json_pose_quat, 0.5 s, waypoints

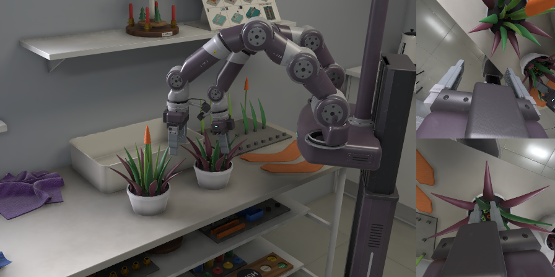R 408 -50 160, -22 5 -97, 18 98 1, 22. L 521 238 284, 0 0 -100, 0 -100 0, 94. Base. Camera 143 1649 922, 18 -90 -39, -98 -20 2
{"right": {"position": [0.408, -0.050, 0.160], "rotation": [0.114, -0.088, -0.990, -0.014], "gripper": 0.022}, "left": {"position": [0.521, 0.238, 0.284], "rotation": [0.000, -1.000, 0.000, 0.000], "gripper": 0.094}, "base": [0.000, 0.000, 0.000]}

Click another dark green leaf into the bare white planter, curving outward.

{"right": {"rotation": [0.111, -0.088, -0.990, -0.011], "gripper": 0.033}, "left": {"position": [0.524, 0.238, 0.283], "rotation": [0.001, -1.000, 0.000, 0.001]}}
